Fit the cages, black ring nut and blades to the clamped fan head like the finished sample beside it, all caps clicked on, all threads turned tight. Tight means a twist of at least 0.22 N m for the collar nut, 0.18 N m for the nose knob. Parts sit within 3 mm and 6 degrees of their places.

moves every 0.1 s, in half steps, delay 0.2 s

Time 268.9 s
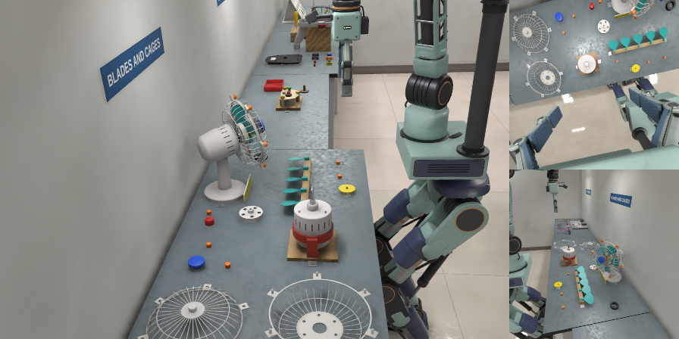C528 R550598542501600500510500599138e613539601

hold
R500494500
R500480500e500482500
R500464500e500464500
R500454500e500456500
R500456500e500460500
R500460500e500460500
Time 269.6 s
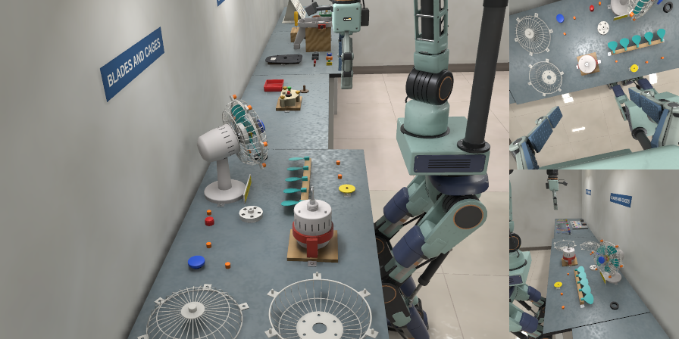C528 R550591542501600500510500599138e613533600

R500476500e500464500
hold
hold
hold
hold
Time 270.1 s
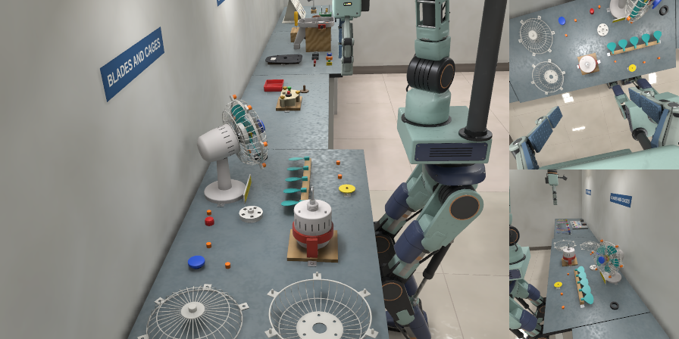C528 R550585542501600500510500599138e613526601

R500498500
R498506497500504500460
R494528485500512500460
R488558472500522500460
R482584462500534500460
R478600455500542500460
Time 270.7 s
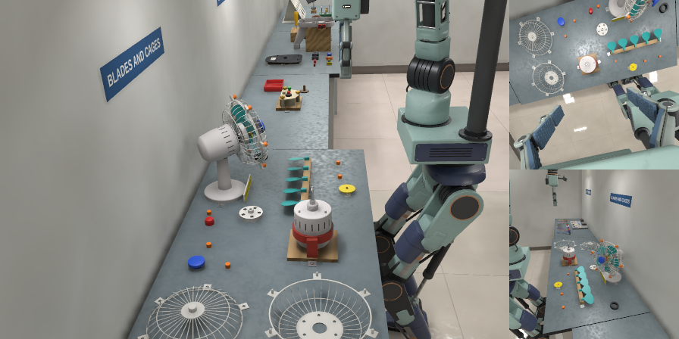C528 R549589539501600500517500599120e611527599

R477608449498544501460
R477610449498544501460
R475610450498546501474
R475608450498544501500
R477608449498544501500
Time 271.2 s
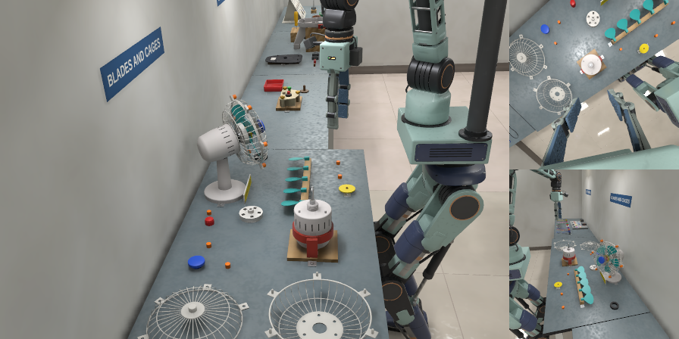C528 R543618527501600500554499584048e601532587

R477610449499546503500
R474612448499546503500
R475612450498546501500
R475610450498546501500
R475608450498544501500
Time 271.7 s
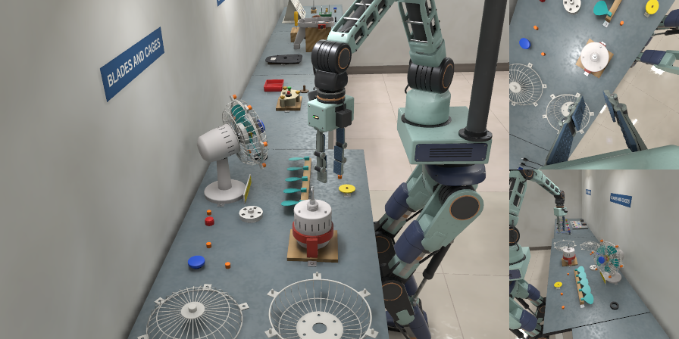C528 R536648513501600501584499554044e589544569

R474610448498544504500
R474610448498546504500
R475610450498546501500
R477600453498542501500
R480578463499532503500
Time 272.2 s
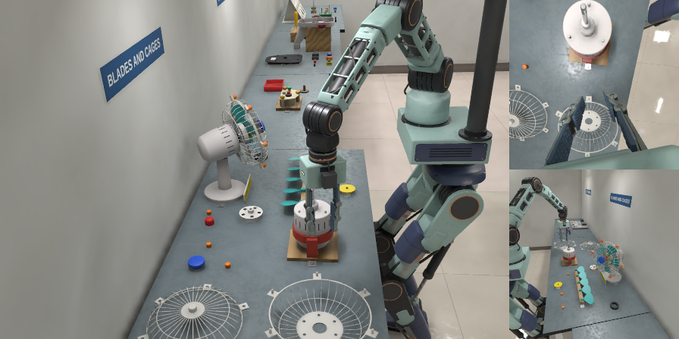C528 R530678499501600501599499514044e580564551

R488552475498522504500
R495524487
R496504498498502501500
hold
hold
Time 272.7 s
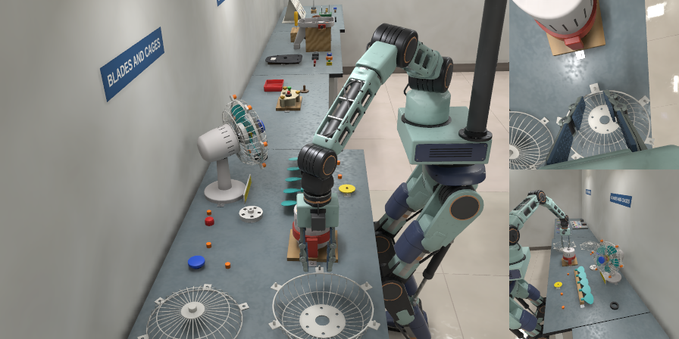C528 R527693492500600500600500493044e578575545

R511486526
R519474552
R519488556
R516516544500498500500
R511520526
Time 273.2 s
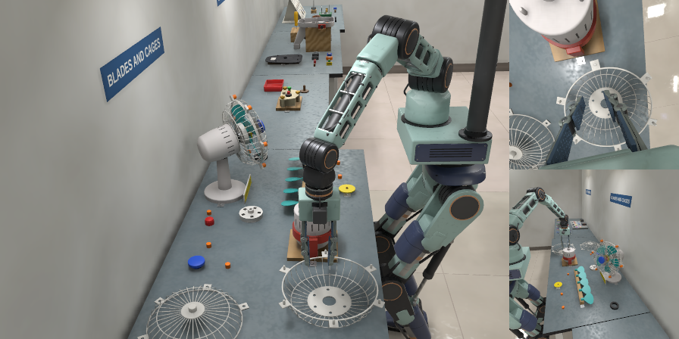C528 R529690499500600500600500493044e580567549

hold
hold
hold
R479496496500480500500
R454490492500456500500
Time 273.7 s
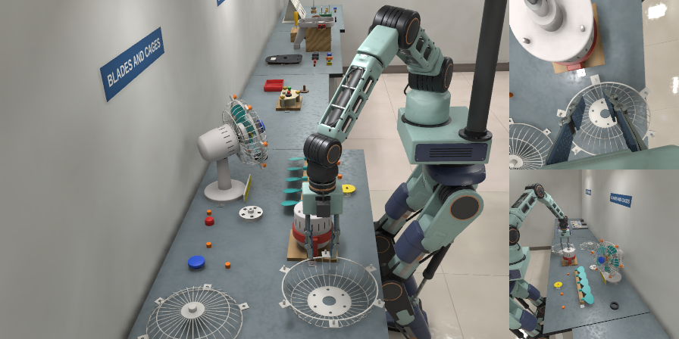C528 R531692504500600500600500494044e580566550

R428484489502434499500
R416482484502420499500
R415488485500412500500
R426498488498414501500
R448516491498426501500
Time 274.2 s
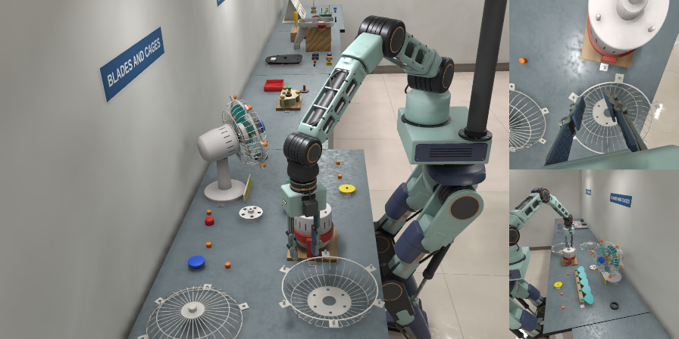C528 R515689501500600501589499546044e567576554

R476528495500446500500
R494522497500470500500
hold
hold
hold
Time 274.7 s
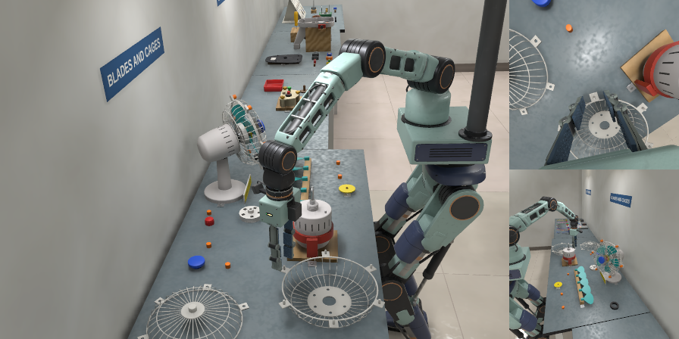C528 R506693499501600500555499583044e561585555

R500516500
R500530500
R502536499
R502530499500500500460
R500518500498500501460
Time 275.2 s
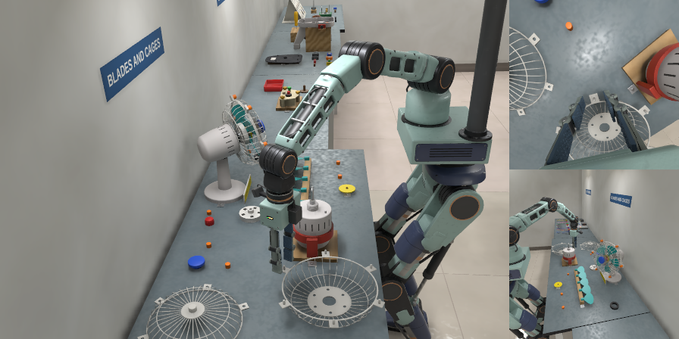C528 R506697499500600500555500583044e561587554

R500506500498500501460
R500500500500500500463
hold
hold
R501498502
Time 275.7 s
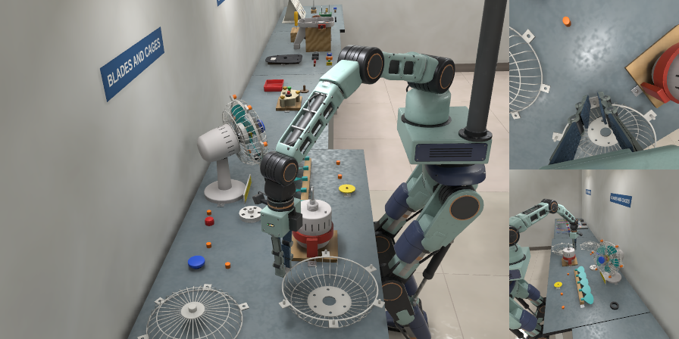C528 R506700499500600500555500583019e560588554

R500482500
R500460500
R500436500
R500420500
R500398500
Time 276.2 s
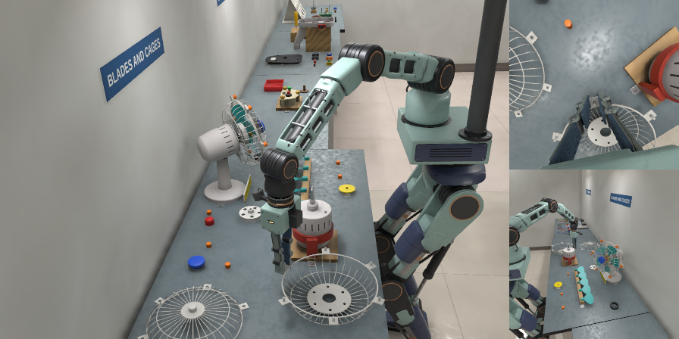C528 R506695499500600500555500583019e562584555

R501382502
R504372502
R509380507
R517402513500488500500
R526426520500472500500
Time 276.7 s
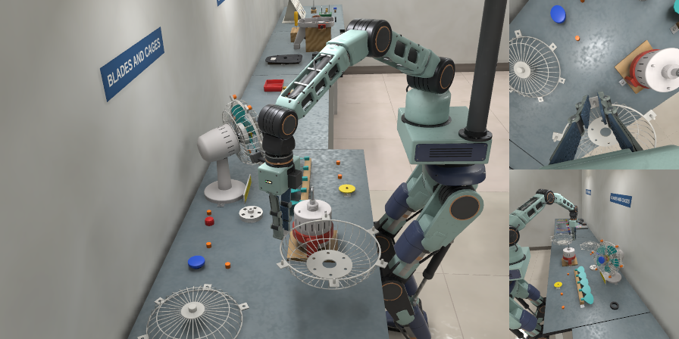C528 R506665499500600500555500583019e567568560

R526452520501454497500
R522470517501442497500
R520482518502436499500
R525482518499436498500
R526484520499436498500
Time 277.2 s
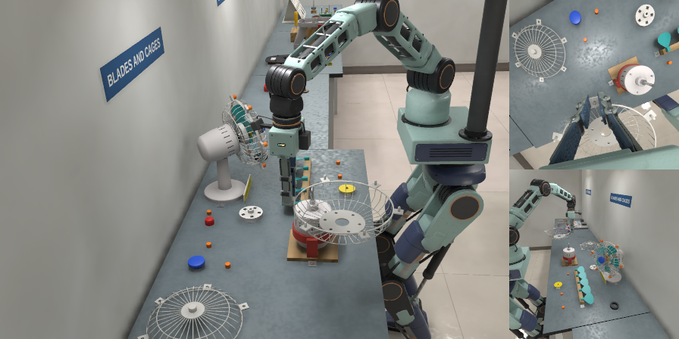C528 R512649504499600500520500598019e572557567

R523486519499440498500
R521490516501454497500
R516494511501468497500
R509498507500482500500
R502498503500494500500
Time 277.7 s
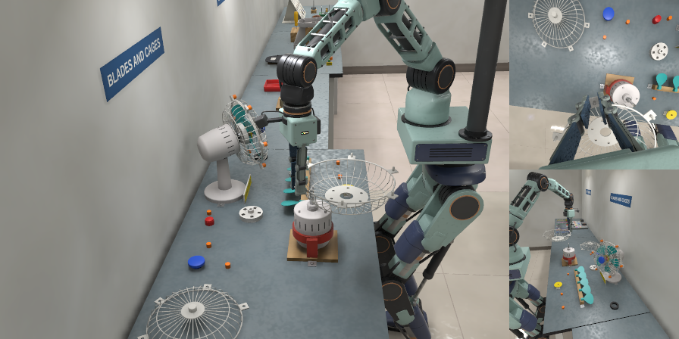C528 R518646509500600500468500595019e574551573

R500498500501500497500
hold
hold
R487500513
R471500526
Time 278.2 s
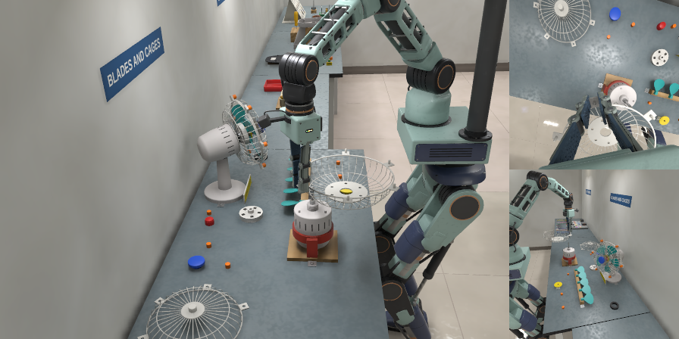C528 R519646510500600499463500593019e574551574

R453500542
R443498552
R436498556499498498500
R437504555
R456524540
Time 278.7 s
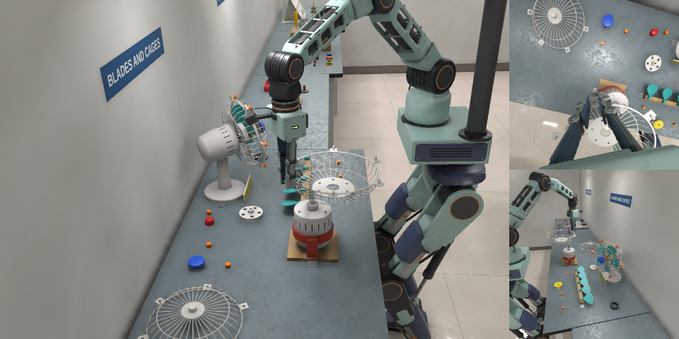C528 R508646519500600499463501593019e568552579

R475544521
R491556508
R497558502
R501550502
R502536499
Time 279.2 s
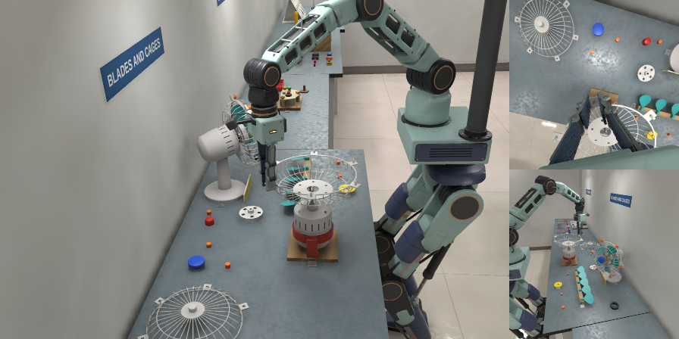C528 R499656526500600499462501593019e563557580

R502528499
R502526499
R502524499
R500520500
R501514502501500497500
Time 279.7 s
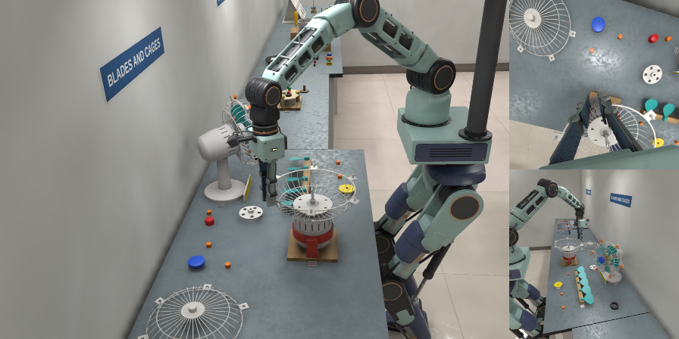C528 R499666526500600499462501593019e561560578

hold
hold
R503500501
R503502501500500500517
hold
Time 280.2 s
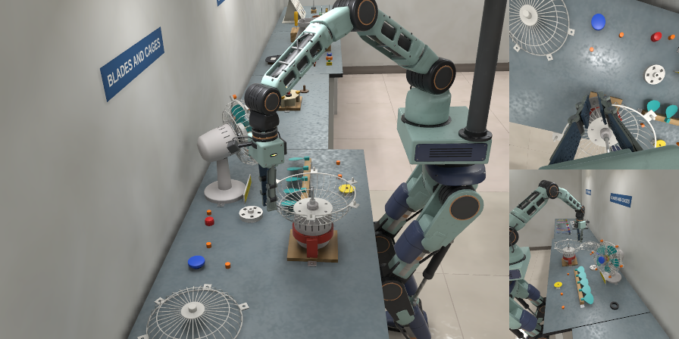C528 R499668526501600499462501593019e560561578

hold
hold
R500494500
R500472500
R499446505
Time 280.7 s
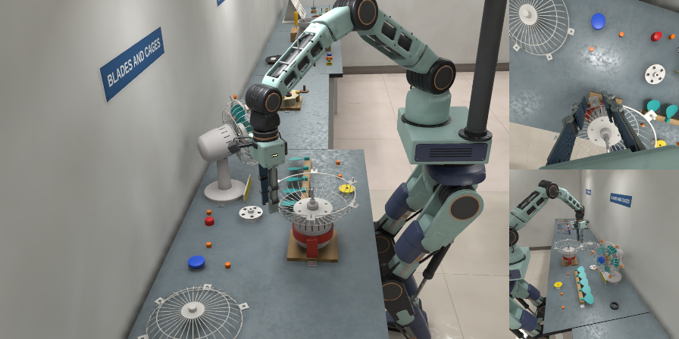C528 R499668527501600499462501593036e561561578

R498426529500494500500
R497412555500488500540
R498408575500486500540
R499404584500484500540
R498404587500484500500
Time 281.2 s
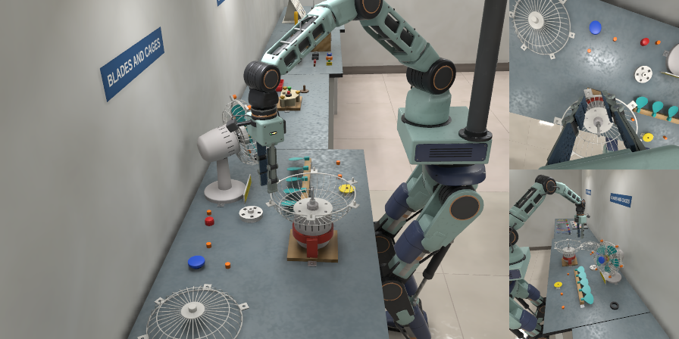C528 R499650534500600499457501590043e567550587

R498406587502484499500
R499412593502484499500
R497420602502482499500
R497434609502482499500
R496448616502482499500
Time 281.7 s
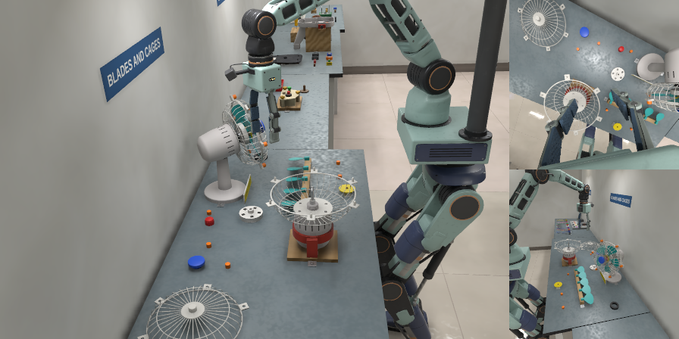C528 R498625559500600498444501583078e577539601

R498464622502482499500
R497478629502482499500
R496492628502484499500
R497498629503484501500
R497500629503484501500
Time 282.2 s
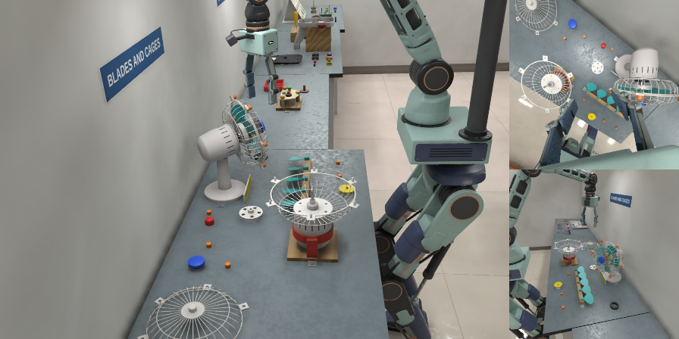C528 R497614592500600499430501572078e583535612

R496500632502482499500
R496506628502482499500
R496512628502484499500
R499528624501482502500
R497546618501480502500
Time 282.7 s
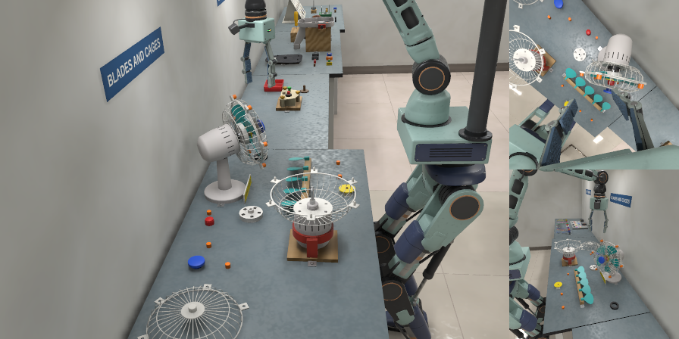C528 R496615627501600499420501559078e583536623

R497570606502480499500
R495588591502482499500
R498604571501484502500
R500610560501484502500
R500616556503482501500e474536546
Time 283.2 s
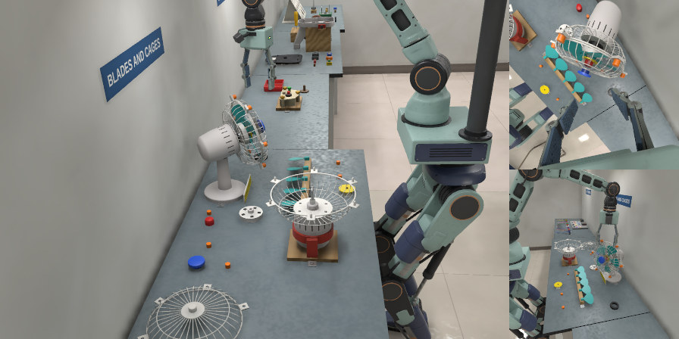C528 R495632656501600499410501544078e577543635

R497618555503482501500
R499618554501484502500
R498614552501484502500
R498616552501484502500
R496616553501484502500
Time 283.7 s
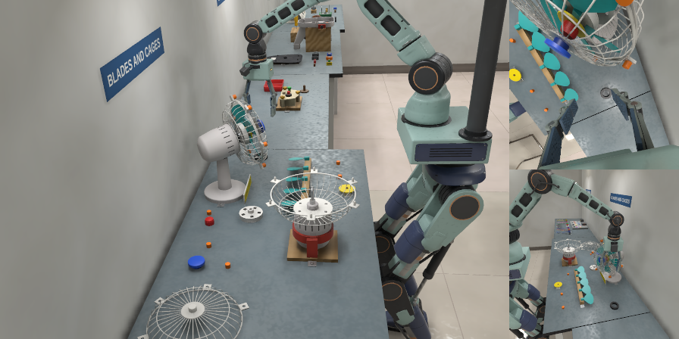C528 R495664671501600499404501529078e568556648

R499616554501484502500
R498612552501484502500
R498592543501486502500
R498564529501490502500
R499532514
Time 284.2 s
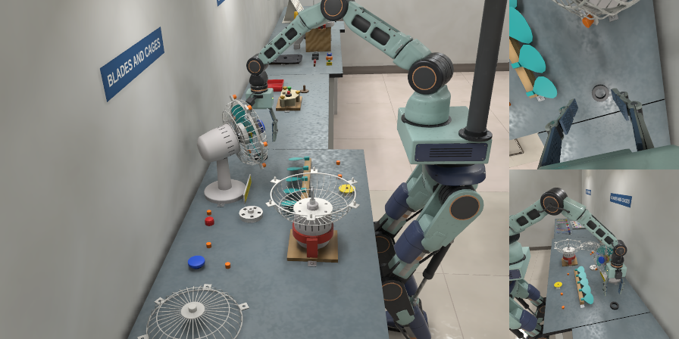C528 R495695686501600499401501514078e560576660

R500510504
hold
hold
hold
hold
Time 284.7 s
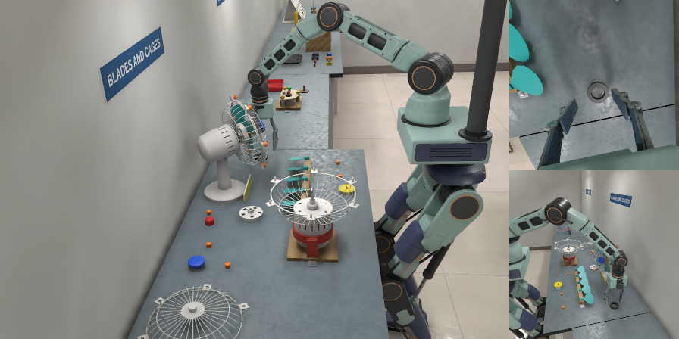C528 R495702689500600499401500511078e560579662

R490514499
R483530498
R486538499
R493534500503500501460
R500520500501500502460
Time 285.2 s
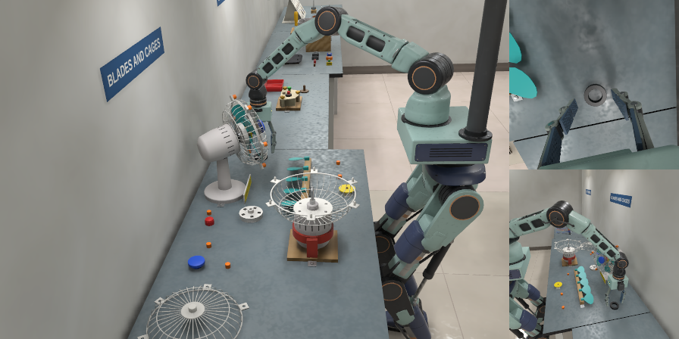C528 R492707688500600499401500511078e557584662

R500506500500500500460
R501500502500500500460
R500500500500500500460
R500500500500500500490
R500496500500500500490
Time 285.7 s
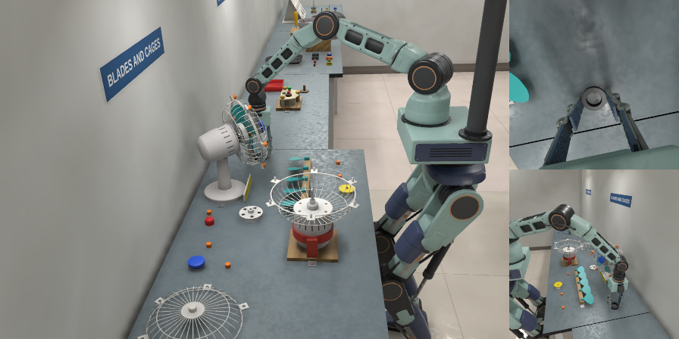C528 R492709688500600500401500511052e557585662

R502476496500500500490
R506456487500496500500
R519444461500478500500
R535442433500460500500
R545440415500450500500
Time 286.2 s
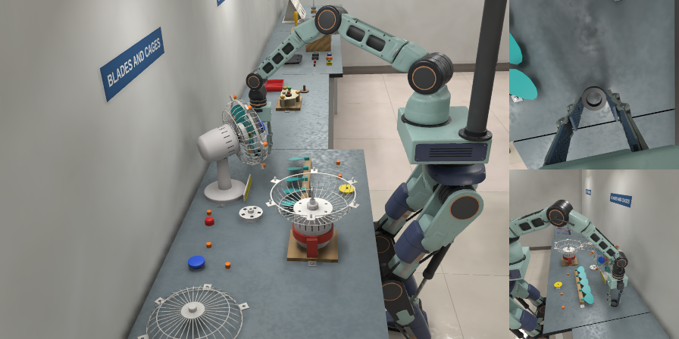C528 R494701684500600500400500504051e559577660

R550438403499444498500
R552440400498442497500
R553438397499440498500
R554438399499442498500
R552438400499444498500
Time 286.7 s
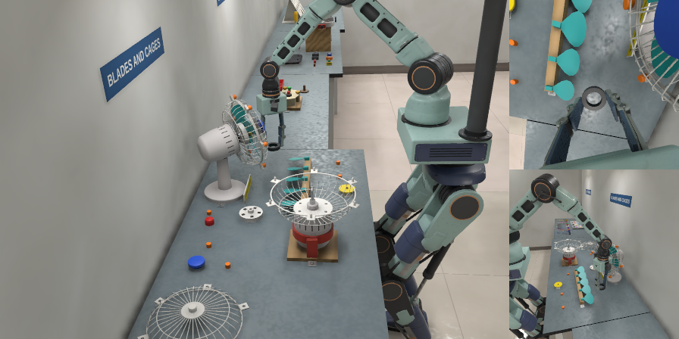C528 R508685659499600501411499454051e572554651

R554438399500442496500
R552440400500442496500
R548442395499440498500
R541446392497442499500
R535454386498442497500
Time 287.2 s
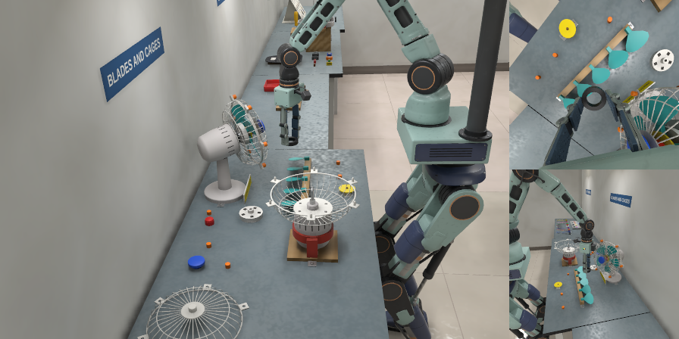C528 R522668631499600501449501414051e587538638

R529460379499440498500
R518468376499440498500
R510474371499438498500
R501484372497440499500
R499488368497442499500
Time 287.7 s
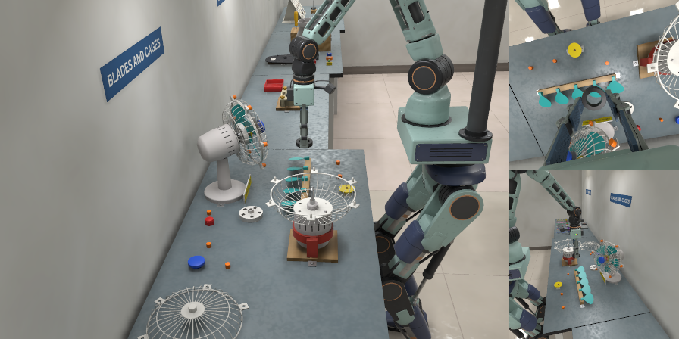C528 R530658599500600501503501400051e592533628

R497490369497442499500
R496490368499442498500
R496490368498442501500
R497490369498444501500
R499490375498446501500
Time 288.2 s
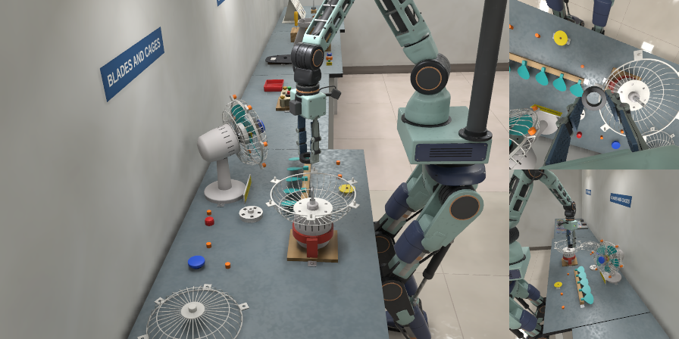C528 R529655564500600501555501416051e577539621

R497496384498448501500
R497514416498464501500e445544470
R499528454498480501500e457538486
R500522484e479520496
Re496504500
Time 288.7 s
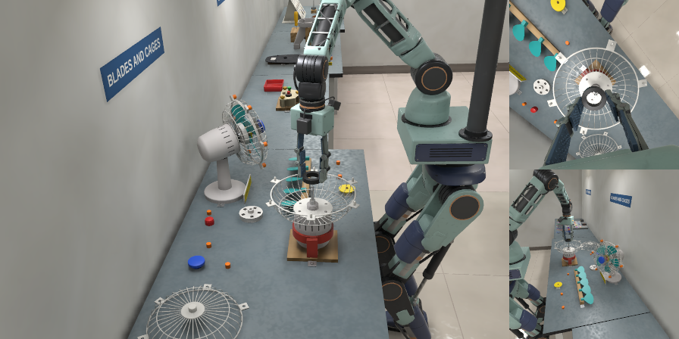C528 R529657539500600501582501443051e563550611

hold
R498500501
hold
hold
R500514504
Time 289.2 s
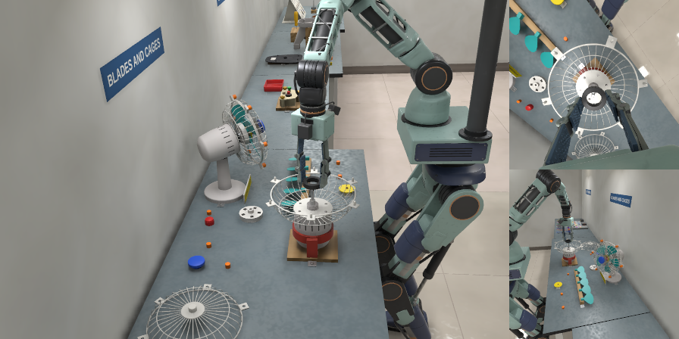C528 R529658538499600500583500444051e562550611

R501534506
R500554504
R501562502
R501552502
R500536500
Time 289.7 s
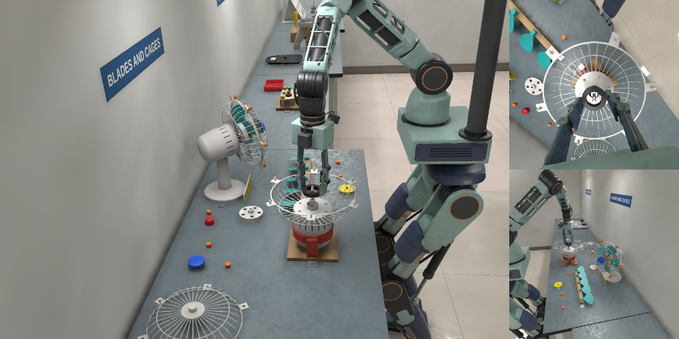C528 R529668539500600500583500444051e558554609

R500522500
R500520500499506498500
R500512500499544498500
R500508500500586500500
R500508500500604500500
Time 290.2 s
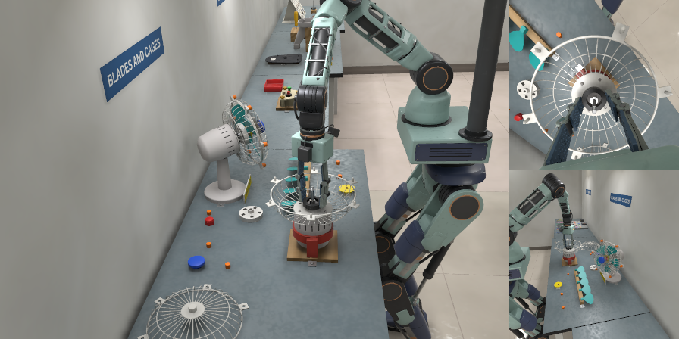C528 R529674539500600500574500433051e557556607

R501508502499608498500
R501508502499610498500
R501508502499612498500
R499508503499608498500
R499508503499608498500
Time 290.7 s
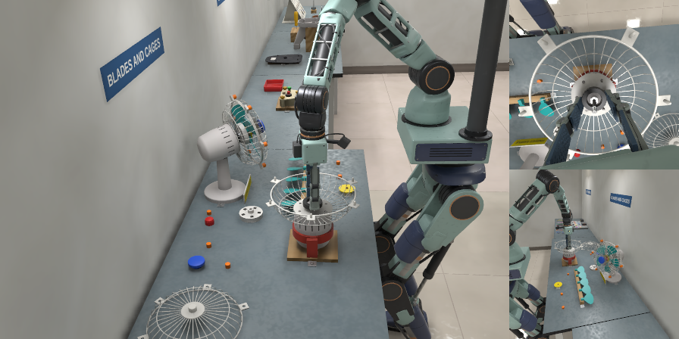C528 R529674539500600500484500401051e563550599

R499508503500608500500
R500508504500610500500
R500508504500608500500
R500508504502610499500
R500508504502610499500
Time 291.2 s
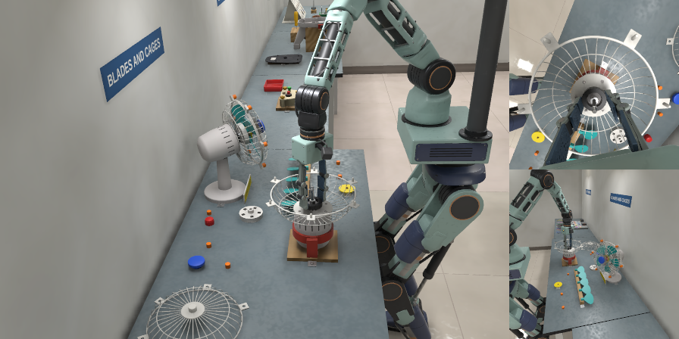C528 R529674539500600499408499461051e569547592

R500508504502608499500
R502508503502608499500
R503508505499610498500
R503508505499612498500
R503508505501608497500
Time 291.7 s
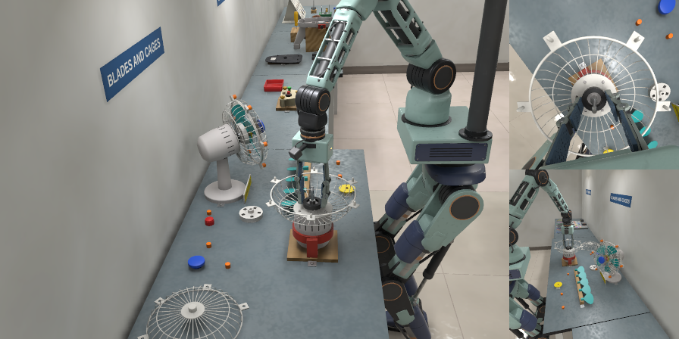C528 R529674539499600499419500558051e575545584

R503508505501606497500
R503508505499610498500
R503508505499610498500
R503506505499608498500
R503506505499610498500
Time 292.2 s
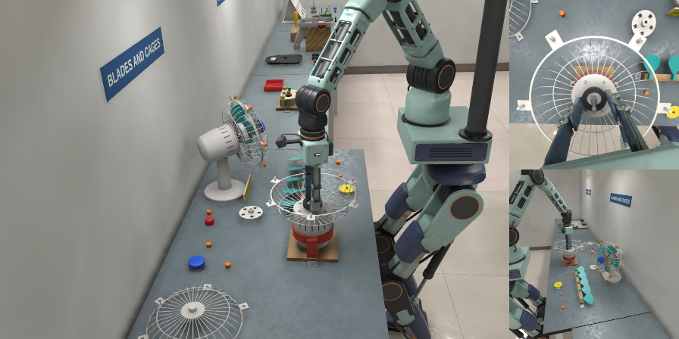C528 R529674538499600500505500600051e580544577

R503506505499612498500
R503506505500608500500
R503506505500608500500
R502506503500610500500
R502506503500608500500
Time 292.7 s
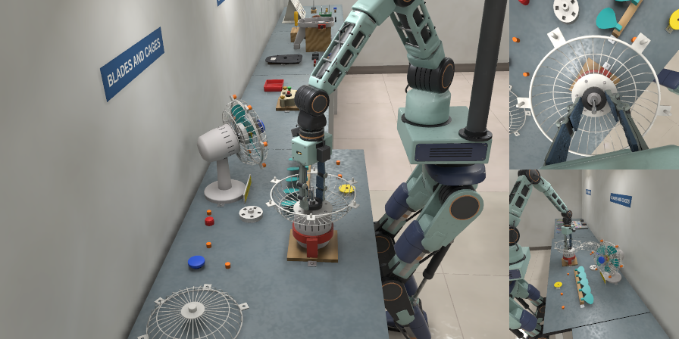C528 R529674539500600500588500548051e585545570

R502506503500610500500
R502506503502610499500
R500506504502608499500
R500506504502608499500
R500506504502610499500
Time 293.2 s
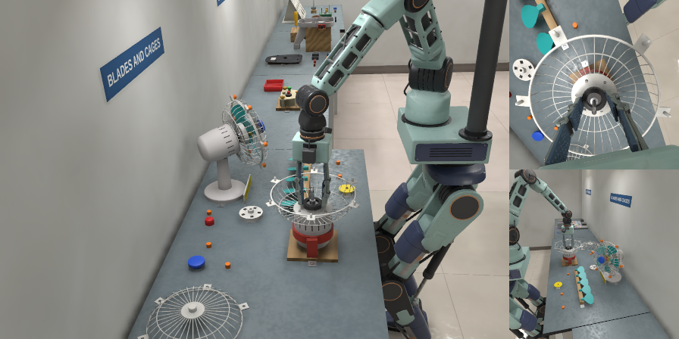C528 R529675538500600499588500452051e591547562

R501506506502604499500e531526450
R501506506502584499500e535532445
R501506506502560499500e533536446
R501508509502548499500e542552433
R502508511502546499500e554584410
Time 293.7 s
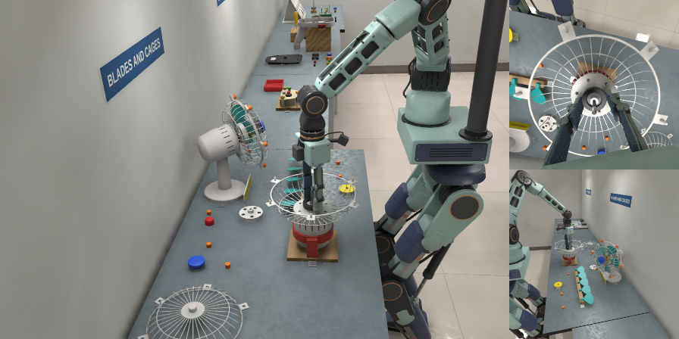C528 R529675538500600499524499403051e598553550

R502508511503542501500e562616396
R501506509505526501500e545592427
Re517540474
hold
hold
